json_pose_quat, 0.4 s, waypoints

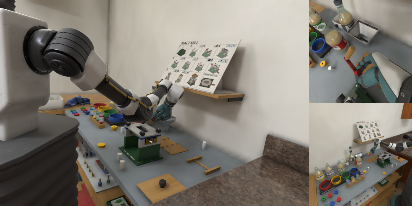R 607 -327 142, -13 70 -70, 83 -31 -46, 15, tips 15 30 124, 25 60 125, 7 60 125, -10 43 56, -22 41 51. Base. Camera -455 -493 471, 96 15 -22, 18 -98 8
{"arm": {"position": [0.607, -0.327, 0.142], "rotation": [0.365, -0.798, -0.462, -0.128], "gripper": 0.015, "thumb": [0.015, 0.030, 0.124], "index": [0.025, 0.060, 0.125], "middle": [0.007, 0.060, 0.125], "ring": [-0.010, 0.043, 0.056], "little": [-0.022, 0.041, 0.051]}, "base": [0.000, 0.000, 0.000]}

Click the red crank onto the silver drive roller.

{"arm": {"position": [0.537, -0.374, 0.099], "rotation": [0.519, -0.812, -0.221, -0.149], "gripper": 0.000, "thumb": [0.015, 0.048, 0.118], "index": [0.022, 0.049, 0.121], "middle": [0.006, 0.051, 0.121], "little": [-0.021, 0.041, 0.051]}}
